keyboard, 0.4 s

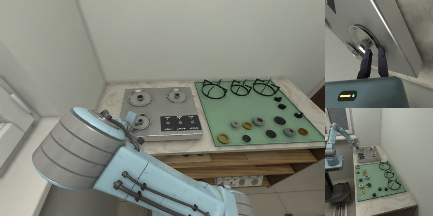R -140 599 420, 27 79 55, -37 62 -70, 16. Base. Camera 1542, 0 73 68, 100 0 0

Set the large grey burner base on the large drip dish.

> d13 r16 s6 k1 e1
